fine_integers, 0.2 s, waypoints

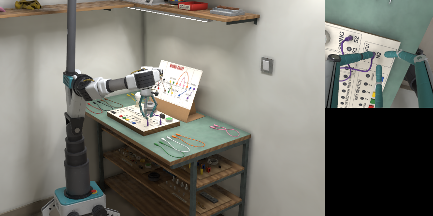R 434 -188 931, 1 0 -100, -99 10 -1, 30, tips 0 -22 199, 19 11 200, -19 11 199. Base. Camera -695 -2555 1935, 44 83 -34, 89 -46 0
43410,-18752,93121,-20972,23277,-57,3034,0,-2158,19929,1851,1059,19959,-1882,1101,19922,0,0,0

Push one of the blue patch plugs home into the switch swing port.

42397,-20064,97534,-21020,23308,-46,4023,0,-2649,19929,2308,1336,19960,-2330,1276,19911,-14,2,1
